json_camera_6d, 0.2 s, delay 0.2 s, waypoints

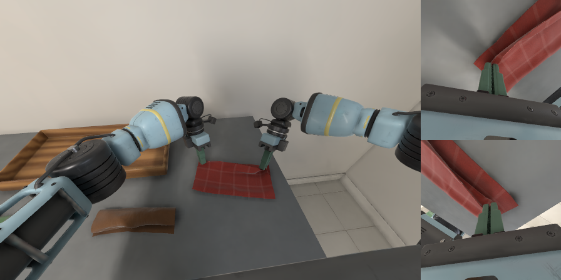R 194 94 578, -24 93 29, 66 -6 75, 3. L -31 77 604, 18 87 45, 49 32 -81, 2. Base. Head -7 45. Camera 509, 0 -71 -70
{"right": {"position": [0.194, 0.094, 0.578], "rotation": [-0.710, -0.371, 0.598, 0.660, -0.057, 0.749], "gripper": 0.003}, "left": {"position": [-0.031, 0.077, 0.604], "rotation": [0.853, -0.364, 0.373, 0.491, 0.320, -0.810], "gripper": 0.002}, "base": [0.000, 0.000, 0.000], "head": [-0.120, 0.779]}

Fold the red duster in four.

{"right": {"position": [0.194, 0.092, 0.576], "rotation": [-0.593, -0.405, 0.696, 0.764, -0.010, 0.645], "gripper": 0.003}, "left": {"position": [-0.030, 0.077, 0.604], "rotation": [0.853, -0.364, 0.375, 0.493, 0.321, -0.809], "gripper": 0.003}, "base": [0.000, 0.000, 0.000], "head": [-0.118, 0.779]}
